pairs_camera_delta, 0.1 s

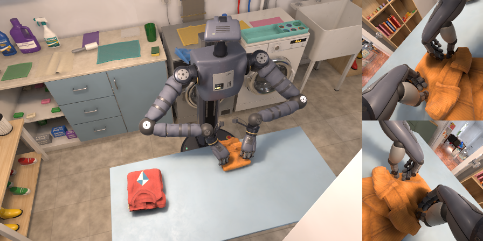R 237 218 1405, 11 61 78, 68 53 -51, 7, tips 15 36 124, 21 58 125, 4 58 125, -12 59 122, -28 61 110. L 352 193 1417, -1 64 77, 29 -73 62, 7, tips 15 -36 124, 21 -58 125, 4 -58 125, -12 -59 122, -28 -60 109. Base. Camera 1237, -6 -66 -75

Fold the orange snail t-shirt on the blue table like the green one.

R: position x=-1 y=-2 z=+3 rotation rx=+0.1 ry=-0.1 rz=+0.1 grip=+1 thumb thumb_x=+0 thumb_y=-1 thumb_z=+0 index index_x=+0 index_y=+0 index_z=+0 middle middle_x=+0 middle_y=-1 middle_z=+0 ring ring_x=+0 ring_y=+0 ring_z=+0 | L: position x=-1 y=-2 z=+3 rotation rx=+0.1 ry=+0.0 rz=+0.0 grip=+1 thumb thumb_x=+0 thumb_y=+1 thumb_z=+1 index index_x=+0 index_y=+0 index_z=+0 little little_x=+0 little_y=+0 little_z=+0 | base forward=+0 left=+0 turn_left=+0.0
